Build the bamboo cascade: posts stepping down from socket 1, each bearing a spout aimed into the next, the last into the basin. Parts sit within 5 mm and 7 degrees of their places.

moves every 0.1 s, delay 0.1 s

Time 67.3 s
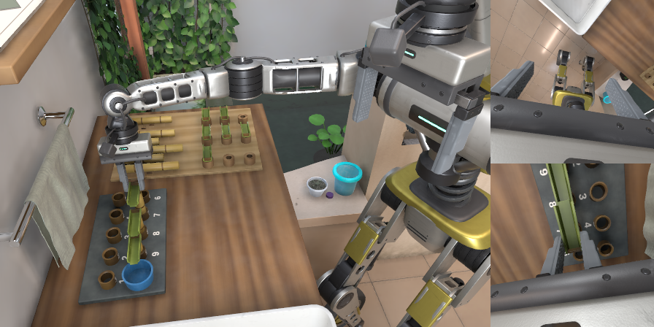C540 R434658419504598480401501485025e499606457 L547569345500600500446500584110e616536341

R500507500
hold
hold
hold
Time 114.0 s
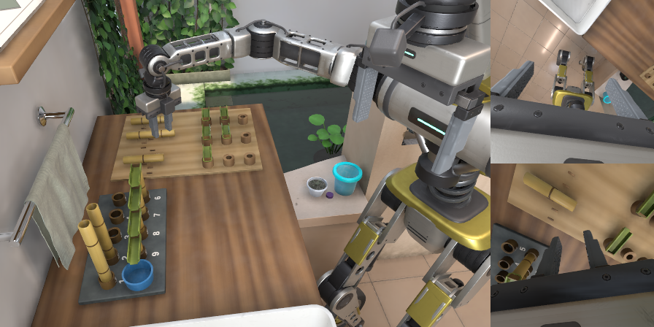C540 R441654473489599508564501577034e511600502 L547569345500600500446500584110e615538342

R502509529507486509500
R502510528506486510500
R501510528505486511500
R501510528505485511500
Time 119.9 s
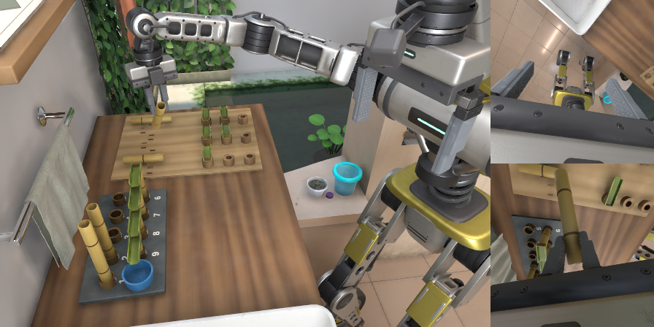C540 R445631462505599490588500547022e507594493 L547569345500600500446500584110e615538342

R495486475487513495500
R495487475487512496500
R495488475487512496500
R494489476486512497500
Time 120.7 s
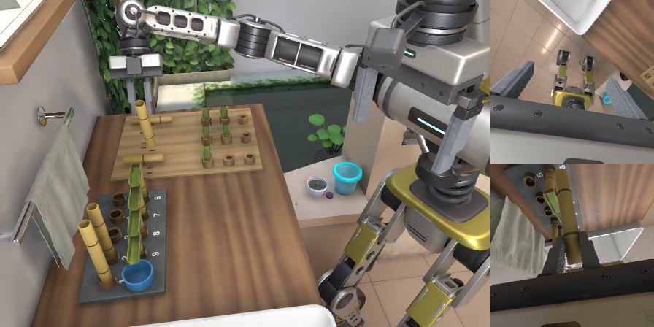C540 R440620440506585448599500511022e504594486 L547569345500600500446500584110e615538342

R490492478486512500500
R488494473488511500500
R484496467490510501500
R478503461493509501500
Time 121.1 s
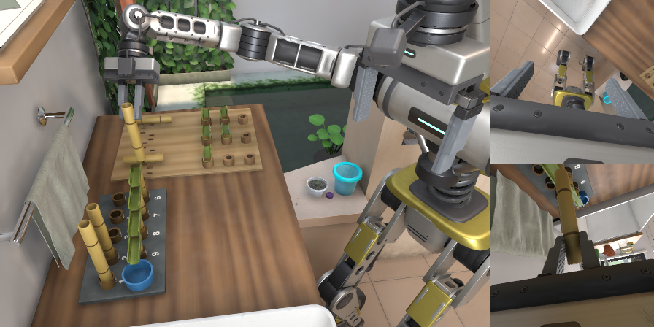C540 R436616429495573432600499492022e504597488 L547569345500600500446500584110e615538342

R474513459495509501500
R474526463497510501500
R476536470498511501500
R481543477500513501500
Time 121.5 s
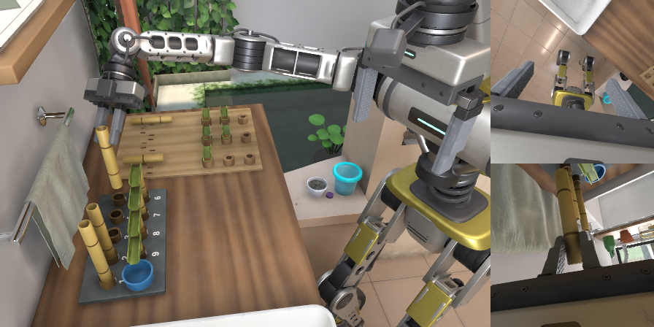C540 R425622412484567427598499478022e500600477 L547569345500600500446500584110e615538342

R487546482501514500500
R496540486502513500500
R502530489503510499500
R503516495502506499500
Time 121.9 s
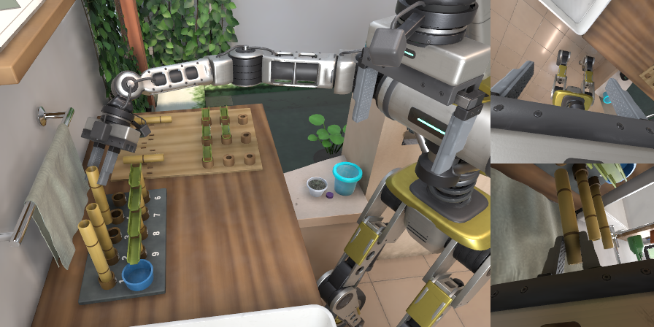C540 R420640403470567432591500459022e500607474 L547569345500600500446500584110e615538342

R501505499
hold
hold
R501504500501500500500
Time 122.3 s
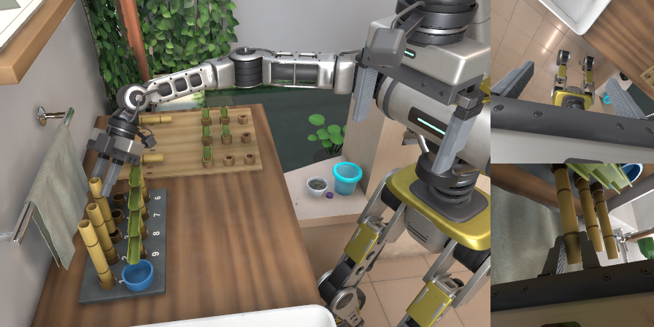C540 R420644402467568435589500454022e500608475 L547569345500600500446500584110e615538342

R501508501502500500500
R500510501
R500511501
R500512500
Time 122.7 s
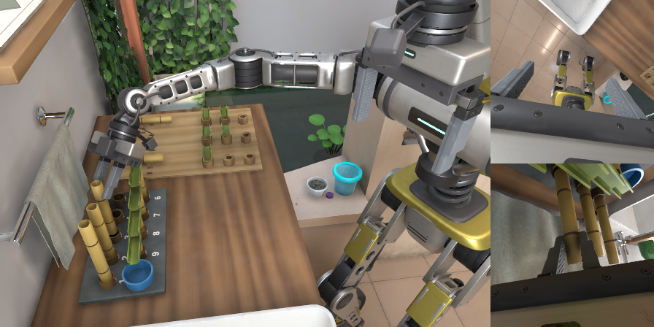C540 R421647402467570436589500454022e500609475 L547569345500600500446500584110e615538342

R500512500
R500510500
R500507500
hold
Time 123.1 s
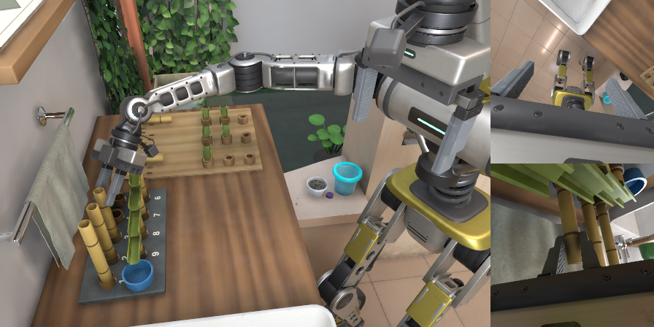C540 R421652402467570436589500454022e500611475 L547569345500600500446500584110e615538342

R500501500
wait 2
R500501500501500499515
hold
R500501500500500500500
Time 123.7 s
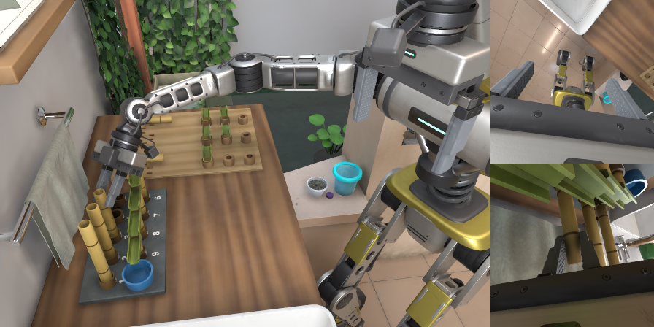C540 R421653402467570437589500454027e500611474 L547569345500600500446500584110e615538342

hold
R502494505
R507485513
R512480521502497499500
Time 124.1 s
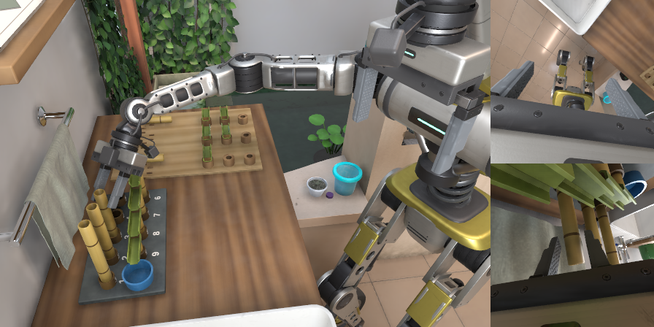C540 R421652402467570437589500454037e500611476 L547569345500600500446500584110e615538342

R515480524506491497500
R516484525510486496500
R517488527511485496500
R518490529511485496500
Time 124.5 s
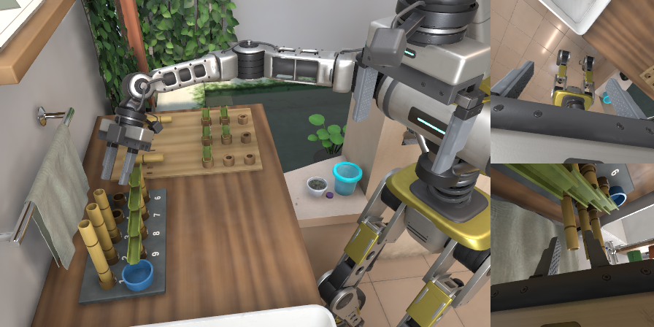C540 R428644414479578441595501468037e502605483 L547569345500600500446500584110e615538342

R517492531511485496500
R516495531512485497497
R515497532512485499497
R514497533512485499500
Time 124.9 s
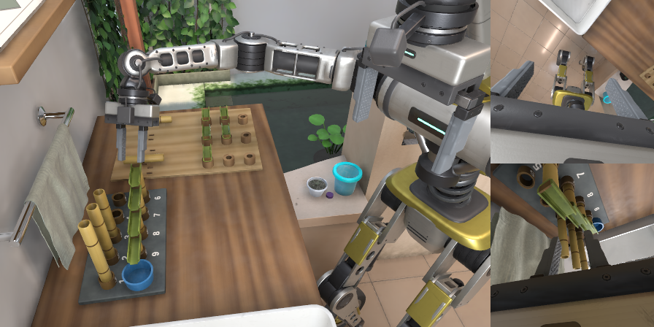C540 R434641426494587450599500488034e503602484 L547569345500600500446500584110e615538342

R513498534512485499500
R512500534511486500500
R511501534511486501500
R511502535512485502500e505494512
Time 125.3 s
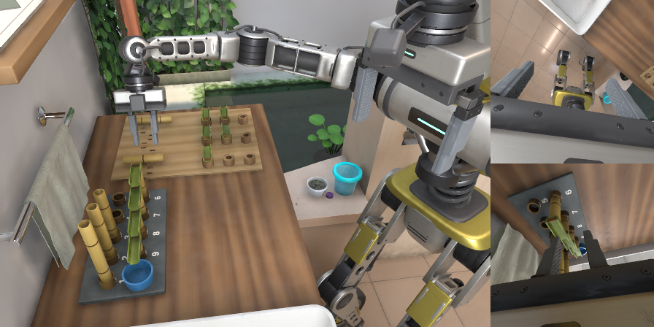C540 R440640441503594466599500510034e504599488 L547569345500600500446500584110e615538342

R510503535512485503500e506494514
R509504535511485503500
R508505535511485503500
R507505535511486504500
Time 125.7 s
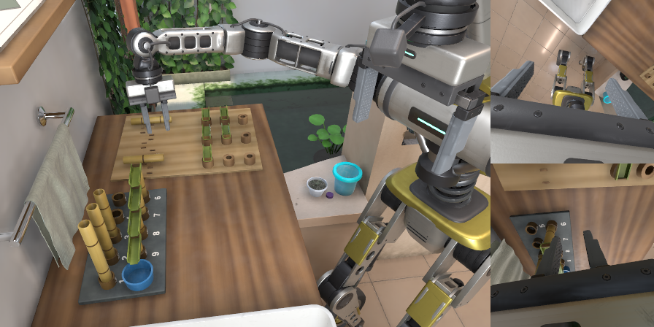C540 R445641459505599486593500536034e508598496 L547569345500600500446500584110e615538342

R506505534510486505500
R505506534510485506500
R504507534510485506500
R503508534510486506500
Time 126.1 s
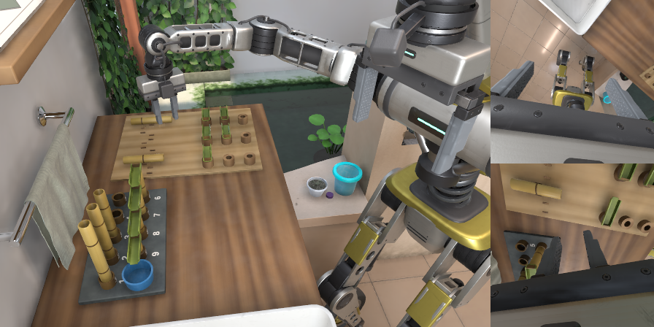C540 R447643473499600501584500554034e512599503 L547569345500600500446500584110e615538342

R502508534509486507500
R502509534508485508500
R502510533508485508500
R501510532508485508500
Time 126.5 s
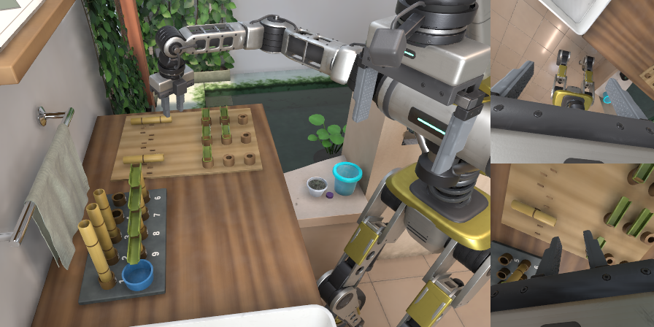C540 R448647488486598513570500571034e520602513 L547569345500600500446500584110e615538342

R499510532507486509500
R499511532507486510500
R498512531506485510500
R497513530505485510500
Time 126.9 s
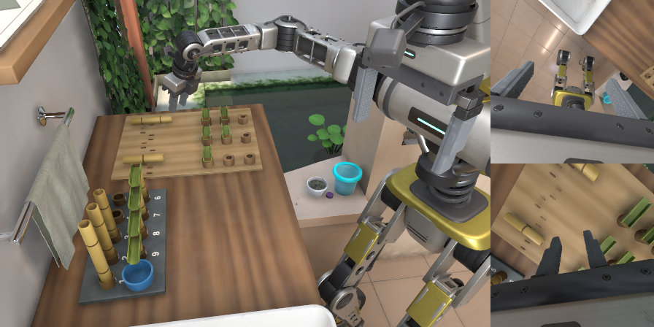C540 R448652502469593519552500585034e530605522 L547569345500600500446500584110e615538342

R497514529505486510500
R496514528504486511500e527509512
R495515527504485511500
R494516526503485511500
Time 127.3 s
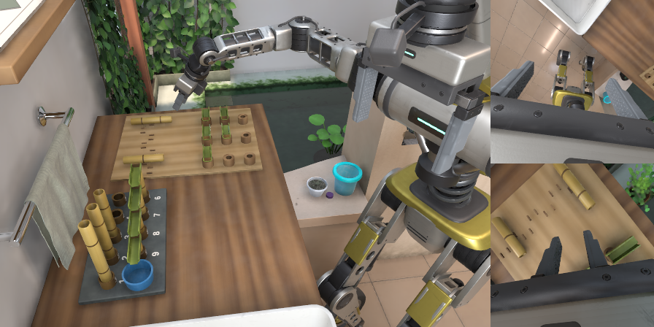C540 R446658515451586516531500595034e542608528 L547569345500600500446500584110e615538342

R493518526502485511500
R491519523501485512500
R490520520501485512500
R489520516500486511500
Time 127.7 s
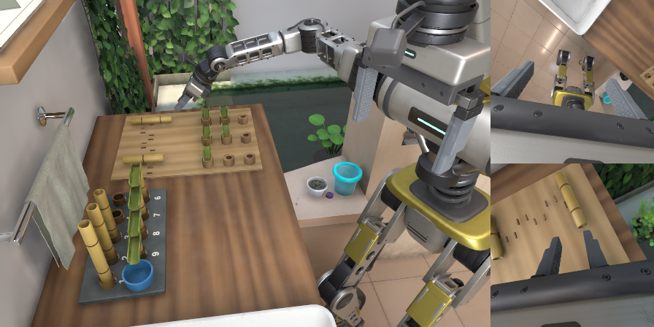C540 R443666526434575505509500600034e549610531 L547569345500600500446500584110e615538342

R488519511500487510500e494512497
R489514506500491508500e495514496
R494505502500496505500e497508498
hold
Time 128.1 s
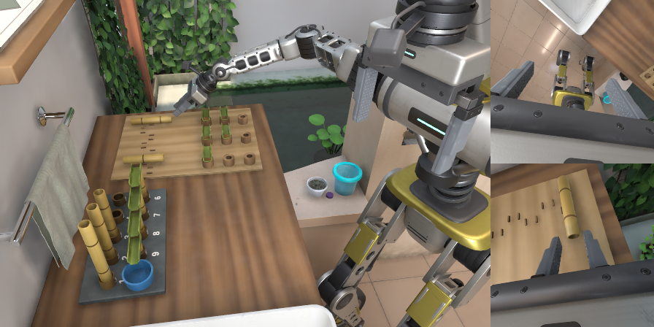C540 R438674532424565492491501600034e548615530 L547569345500600500446500584110e615538342

R501501500
hold
hold
R492506498500499499500
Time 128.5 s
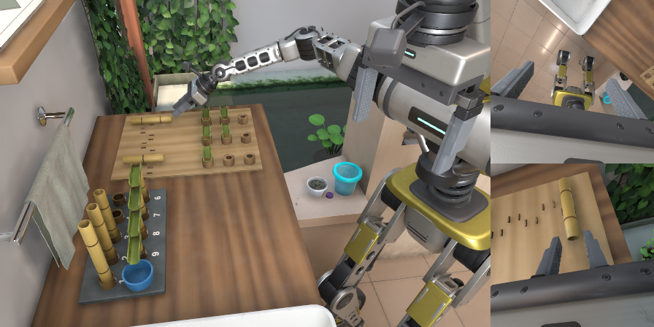C540 R438675532423564492490500599034e547615530 L547569345500600500446500584110e615537342

R486512497
R485512498e478496491
R489509499e480491492
R491507499e480487491
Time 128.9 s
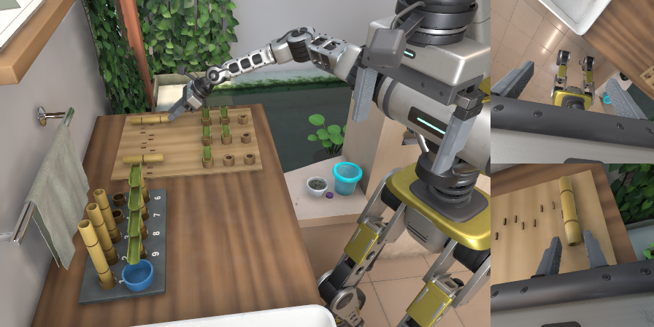C540 R433679531424564491489500599034e541615527 L547569345500600500446500584110e615537342

R493507500
R494505500
R496503500
R498501500
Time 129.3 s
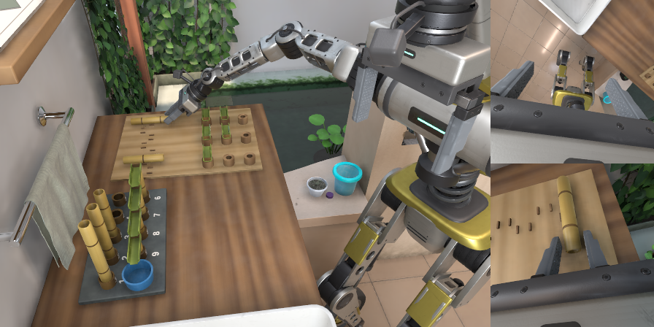C540 R429681531424564491489500599034e532609523 L547569345500600500446500584110e615537342

hold
hold
R500500499500500500476
hold
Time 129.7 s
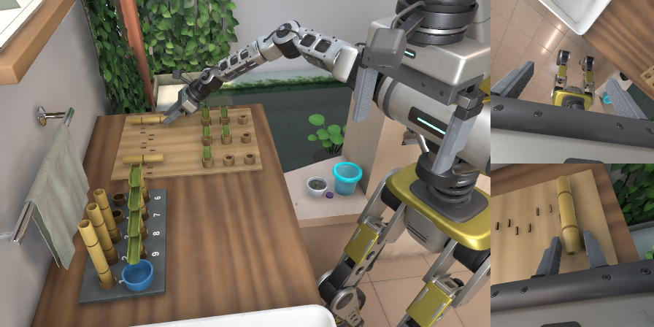C540 R429682531424564491489500599034e532609522 L547569345500600500446500584110e615537342

hold
hold
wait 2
R500492500
R500483500
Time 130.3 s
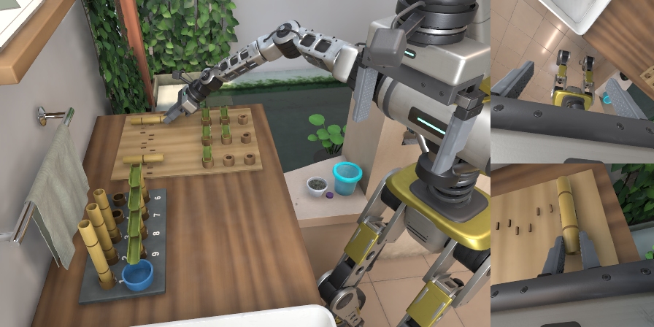C540 R429681530424564491489500599022e532609522 L547569345500600500446500584110e615537342

R501479500
R503481497500502497500
R505483495500504494500
R506483494500506494500
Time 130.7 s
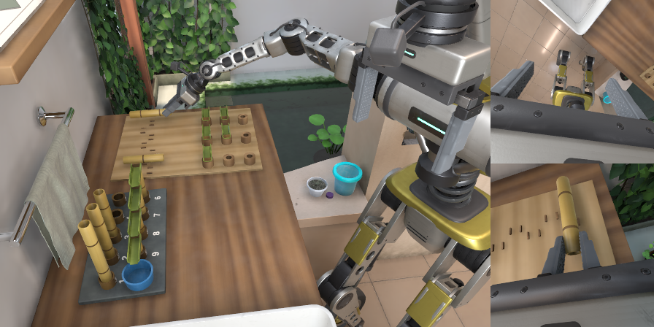C540 R430673530426567493491500600022e536608525 L547569345500600500446500584110e615537342

R506482494501506494500e506491503 Le500500501
R510478490500508491500
R514471482499512489500
R516465477499515488500
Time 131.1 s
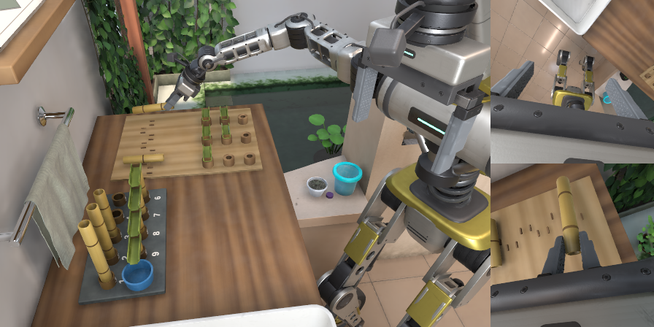C540 R434664525435576501502501600022e540605527 L547569345500600500446500584110e615537342

R518465475499515488500
R517467473498515488500
R516468472497515488500
R514470470496515488500
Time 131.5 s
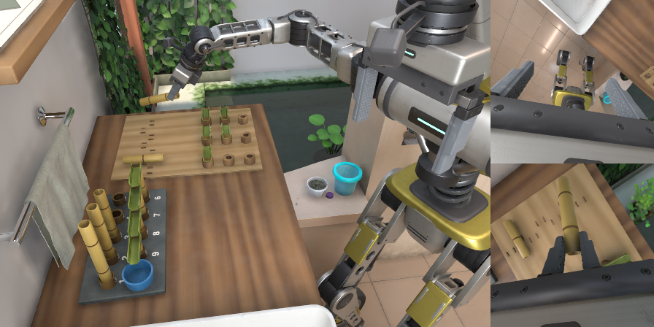C540 R442649515451586513525500597022e540603527 L547569345500600500446500584110e615537342

R513472469495515488500
R513473468494514488500
R512474468494514489500
R510475468494515489500
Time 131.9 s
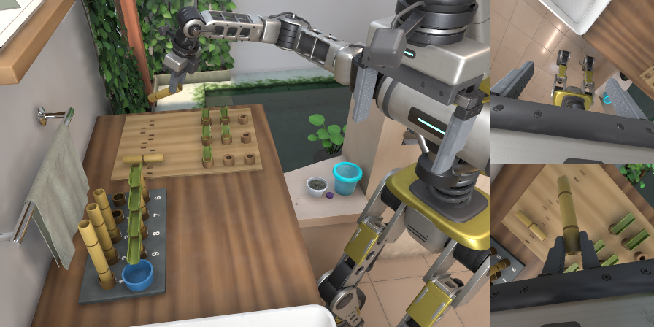C540 R449636502470594515546500589022e530604521 L547569345500600500446500584110e615537342

R509477468493515489500
R507478468492514490500e477493477
R506480468492514490500e480488477
R505482468491514491500e482483479
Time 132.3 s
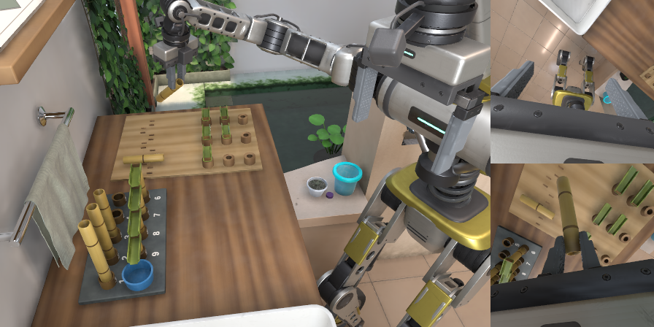C540 R452626487489599509565500576022e519602512 L547569345500600500446500584110e615537342

R503482468491514492500e488480482
R502483469490514492500e490479483
R501485470490515492500e491483483
R499488471489515493500e491488484
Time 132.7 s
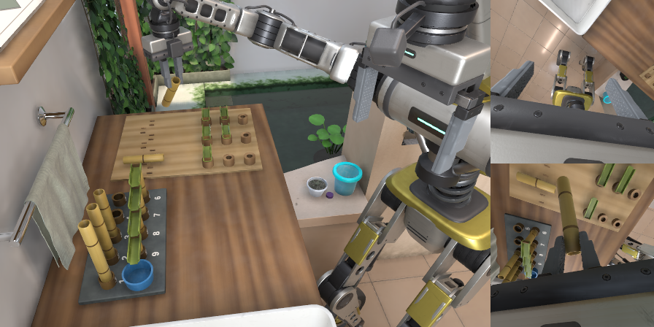C540 R454618473503600496580500559022e513594503 L547569345500600500446500584110e615537342

R497489471489514494500
R496490472488513494500
R495491472488514495500
R493493473488514496500
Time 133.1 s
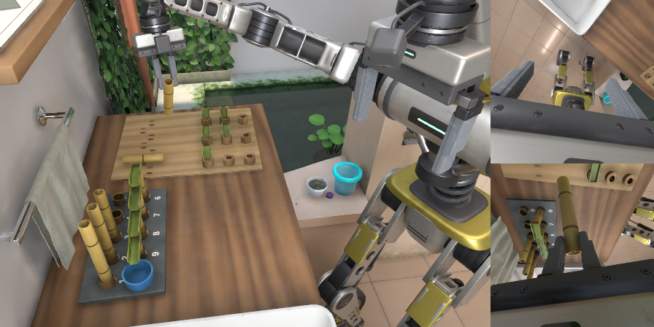C540 R453613461510597477591500541022e509590496 L547569345500600500446500584110e615537342

R492494474487514496500
R491495476487514496500
R490496478487514498500
R489497479487514499500
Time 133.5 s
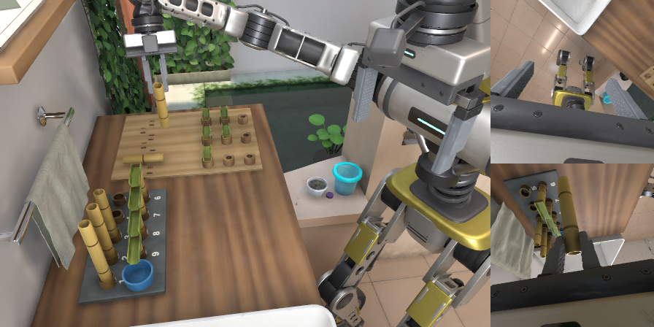C540 R449611449509590457598500520022e507591492 L547569345500600500446500584110e615537342

R488498480487514499500
R487499481487514499500
R486499483487514500500
R481501481487512501500
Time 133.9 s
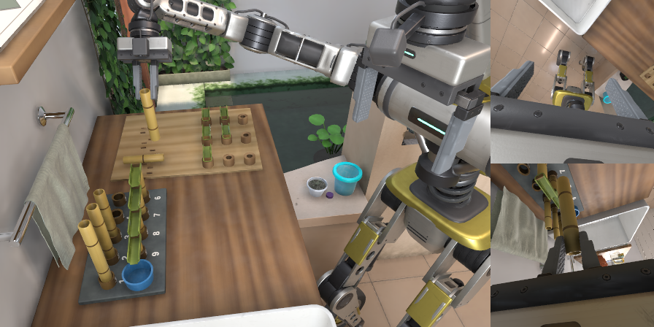C540 R444610440499579439600500498022e507594494 L547569345500600500446500584110e615537342

R475504476488511502500
R467511472491510502500
R461519471493510502500
R462529474497513501500
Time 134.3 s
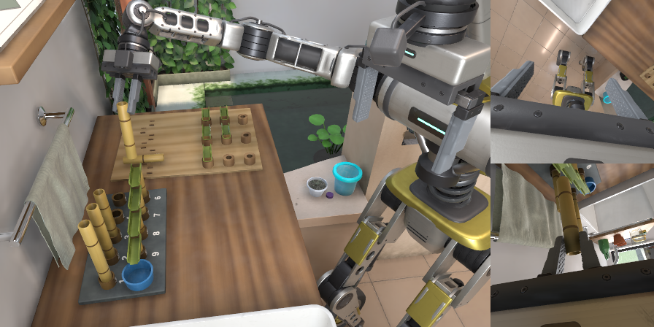C540 R432613429487569428598500482022e505597491 L547569345500600500446500584110e615537342

R468538478501517500500
R477544483504518499500
R486549487506517498500
R494548490507514497500
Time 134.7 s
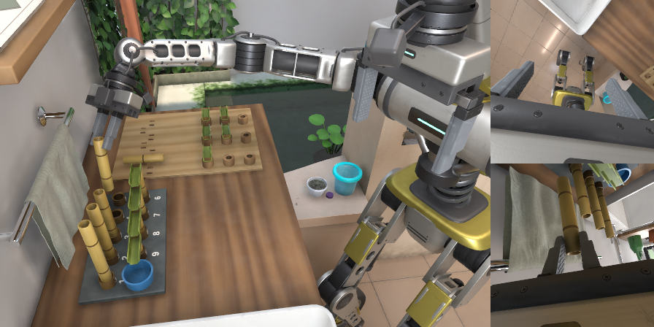C540 R419631420470570435591499458022e502602482 L547569345500600500446500584110e615537342

R499541493506511497500
R500526496504507498500e499502499
R500510499
hold
